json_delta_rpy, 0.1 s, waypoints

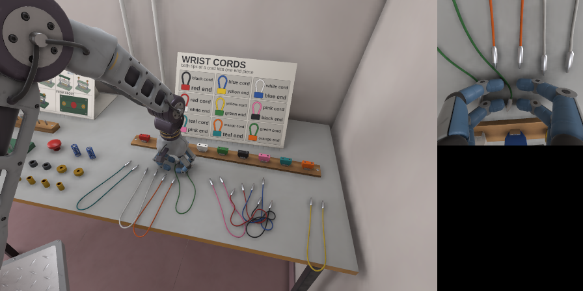R 774 300 -2, 3 3 -100, -71 71 0, 18, tips 18 -16 130, 18 17 130, -18 17 131, -18 -17 131. Camera 601 -259 622, 38 63 -67, 87 -49 3

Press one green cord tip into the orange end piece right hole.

{"arm": {"position": {"x": 0.3, "y": -0.5, "z": -1.7}, "rotation": {"roll": 0.1, "pitch": -0.1, "yaw": 0.0}, "grip": 0.15, "thumb": {"thumb_x": 0.0, "thumb_y": -0.9, "thumb_z": 0.9}, "index": {"index_x": 0.0, "index_y": -0.4, "index_z": 0.7}, "middle": {"middle_x": 0.0, "middle_y": -0.3, "middle_z": 0.1}, "ring": {"ring_x": 0.0, "ring_y": 0.5, "ring_z": 0.0}}}
